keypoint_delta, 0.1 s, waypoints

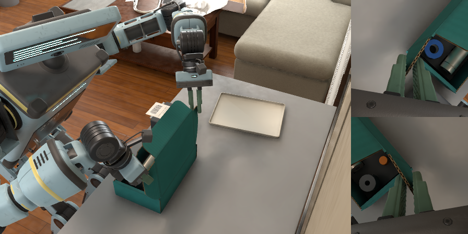R -92 764 651, 42 87 24, 56 -4 -83, 11. L 49 760 924, 5 88 -48, -100 4 -4, 12. Base. Camera 949, -1 65 76, 100 2 0

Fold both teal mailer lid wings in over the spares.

R485500528525499466503501466 L469500496542499499529501517 B500500500
